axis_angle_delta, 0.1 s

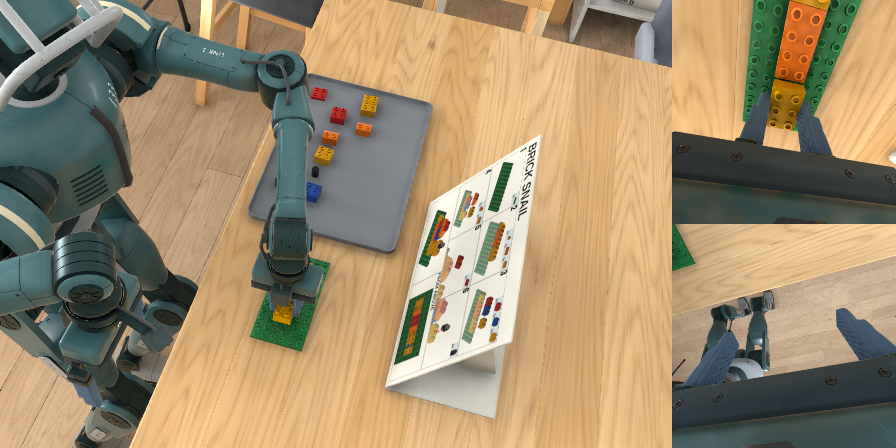R 325 -354 326, 0 0 -100, 0 -100 0, 110. L 465 -62 45, 0 0 -100, 100 2 0, 30. Base. Camera 645 -718 1241, -10 58 -81, 96 28 8

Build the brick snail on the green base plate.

right position: 0.0 0.0 0.0
left position: 0.0 0.1 -1.0; gripper: 0.0
base: 0.0 0.0 0.0
